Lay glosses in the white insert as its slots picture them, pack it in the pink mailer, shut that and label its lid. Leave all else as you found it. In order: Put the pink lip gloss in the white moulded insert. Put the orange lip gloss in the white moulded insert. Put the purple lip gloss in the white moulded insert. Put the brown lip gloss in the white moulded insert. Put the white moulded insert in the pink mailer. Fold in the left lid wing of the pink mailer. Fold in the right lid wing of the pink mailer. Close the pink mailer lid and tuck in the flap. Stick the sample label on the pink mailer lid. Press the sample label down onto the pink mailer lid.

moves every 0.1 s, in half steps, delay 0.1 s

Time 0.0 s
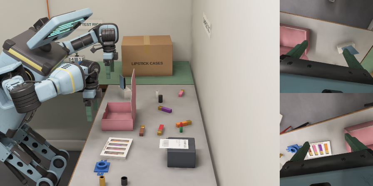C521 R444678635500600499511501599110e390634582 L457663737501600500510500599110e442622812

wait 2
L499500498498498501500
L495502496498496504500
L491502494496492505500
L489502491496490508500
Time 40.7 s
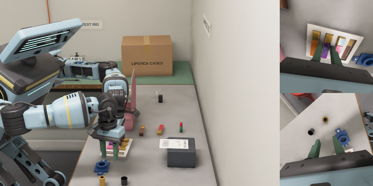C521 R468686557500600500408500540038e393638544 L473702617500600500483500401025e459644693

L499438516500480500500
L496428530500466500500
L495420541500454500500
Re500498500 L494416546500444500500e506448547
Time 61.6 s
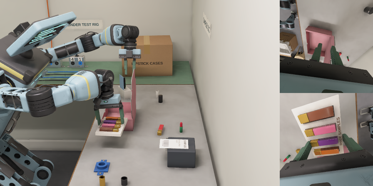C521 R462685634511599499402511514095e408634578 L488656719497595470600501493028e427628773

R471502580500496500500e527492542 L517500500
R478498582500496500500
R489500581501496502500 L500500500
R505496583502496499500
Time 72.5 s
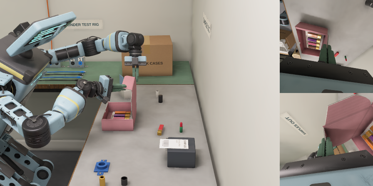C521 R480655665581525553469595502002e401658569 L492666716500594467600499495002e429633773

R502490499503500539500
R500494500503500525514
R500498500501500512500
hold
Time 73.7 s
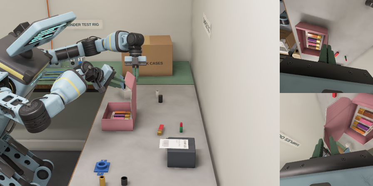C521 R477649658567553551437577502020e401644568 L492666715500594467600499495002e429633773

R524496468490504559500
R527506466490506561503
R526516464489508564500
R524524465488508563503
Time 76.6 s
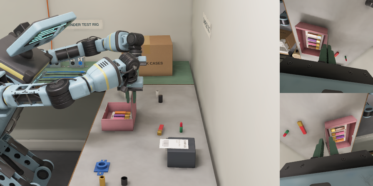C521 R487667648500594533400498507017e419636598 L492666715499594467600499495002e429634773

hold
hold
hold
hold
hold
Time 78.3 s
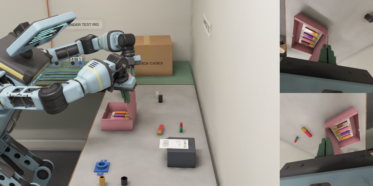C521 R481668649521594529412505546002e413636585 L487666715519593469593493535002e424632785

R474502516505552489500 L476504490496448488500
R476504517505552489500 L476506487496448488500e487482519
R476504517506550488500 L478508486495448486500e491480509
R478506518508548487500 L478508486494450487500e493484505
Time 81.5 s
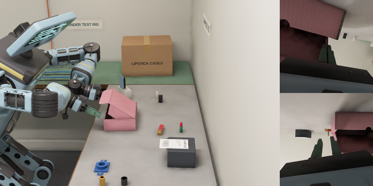C521 R451681648584555495487528595028e406633575 L465684707596527499500504600002e428643778

R499422491465470544504
R500428503465468544500
R500442514470464544508
R507466537476458542500
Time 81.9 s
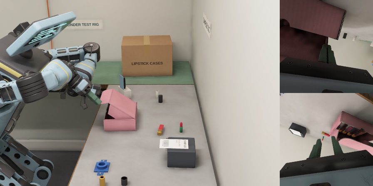C521 R451665648563577496454541579040e400618575 L465684707596527499500504600002e429643778

R511490556480454541508
R514506568485452540500
R515510573486450539509
R515514573486450539500e547504577
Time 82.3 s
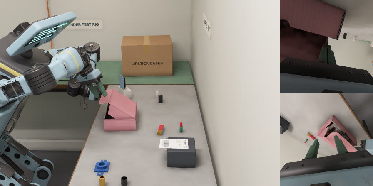C521 R453665662537593504420530552057e408617587 L465684707596527499500504600002e429643778

R514512571486450539507e546506585
R514510568488450538500
R514508561490454534503
R511506546491466526500
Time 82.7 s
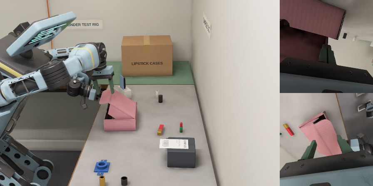C521 R456667676507600503402507517067e418619606 L465684707596527499500504600002e429643778

R506504530493478515500
R502502513497490507500
hold
R502500499
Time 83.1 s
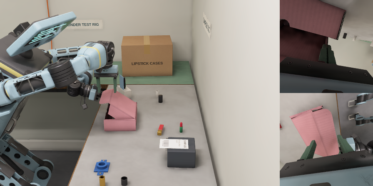C521 R457667680499600500400499507067e420621614 L465684707596527499500504600002e429643778

hold
hold
R503504498500498500500
R507510495500496500500
R510518493500496500500
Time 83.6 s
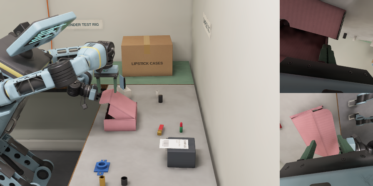C521 R458668680500600500400499506067e420621613 L465684707596527499500504600002e429643778

R511524492499494498500
R510524493
R504524495500498500500
R500518497
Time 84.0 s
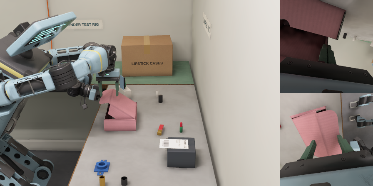C521 R460673679500600500400500503067e421624612 L465684707596527499500504600002e429643778

R500510500e499498498 L500500500499500498520
hold
hold
R500502500
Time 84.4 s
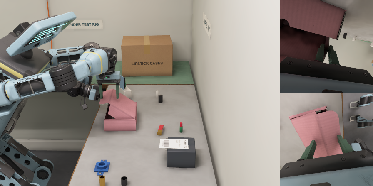C521 R460675678500600500400500503067e421624612 L465684707597526499500505600022e429643778

L498500501
L491496501
L482494503503502500500
L473496514507504500500
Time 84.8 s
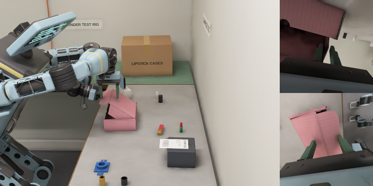C521 R460675678500600500400500503067e421624612 L464684707597526499500505600022e428643778

L472498532514508502500
L488502548519514506500e475470562
L508504556520520510503e460456585
L536500543508524521500e444454597
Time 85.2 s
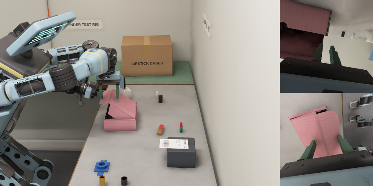C521 R460675678500600500400500503067e421624612 L460684715595529494508494599022e423638790

L559494524496526532500e437462594
L575486508486526542500e440484582
L579484500481526546504e455488554
L571478496479524539500e471476528
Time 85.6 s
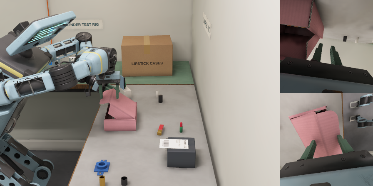C521 R459675678500600500400500503067e421624612 L473682720582551476527502596029e411632806

L558478495480520531500e486466505
L551484496484518529500e497468492
L547488491486514529500e511476477
L546494485489512533500e522498472
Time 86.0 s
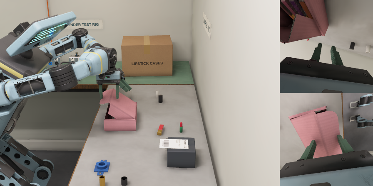C521 R459675678500600500400500503067e421624612 L485678719564564457538522590029e410626805

L543498477490510534503e533518464
L537510459493504539500
L531524436500498544500
L526534420505492548500
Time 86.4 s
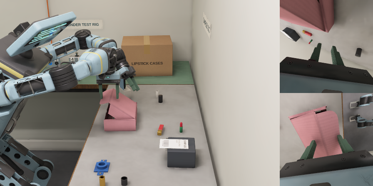C521 R459675679500600500400500503067e421624612 L495679713543575450534537586032e420630792

L524536419508490549503
L519534427506490543500
L516534437504490537500
L511538446504492529500
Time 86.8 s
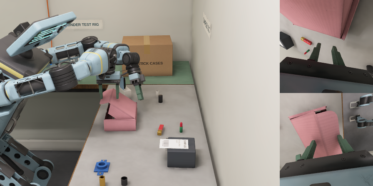C521 R460675678500600500400500503067e421624612 L499686696518588455514542589035e431636766

L501548457502494520500e510528421
L493550473503496510500
L486538488
L485524496500500500500
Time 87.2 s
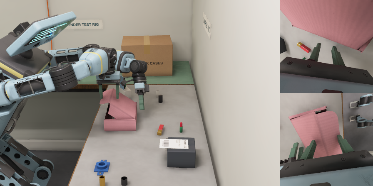C521 R460675678500600500400500503067e421624612 L499696688507590458506542591035e432641755

L487508499
hold
L497498500
hold
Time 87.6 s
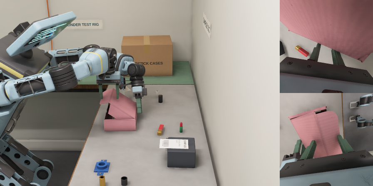C521 R460675678500600500400500503067e421624612 L497698687507590457506542590035e432641757

L500500500
hold
R500502500
R500506500
R503512500500500497495
R503516500500500493500
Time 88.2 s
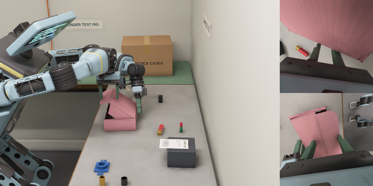C521 R460675678500600500400500503067e421625612 L497698687507590457506542590035e432641757

R503516500500500486492
R507514500500500476500
R509510499499500471495
R507508500499500471500
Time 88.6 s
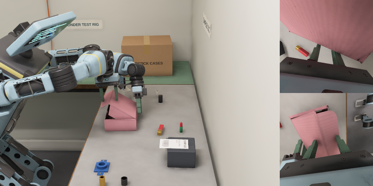C521 R460678678513599500401513503052e420624609 L496698687507590457506542590035e432641757

R507508500500500468495
R509508499500500468500
R510506500498500470494e493488490
R510504500499500471500e494486495
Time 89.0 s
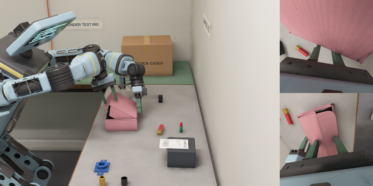C521 R462680678535594499406535502043e419622606 L497698688507590457506542590035e432641757

R510506500499500471496e495492493
R506512498499500471497e498496497
R502520499499500471500
R497522500499500474500
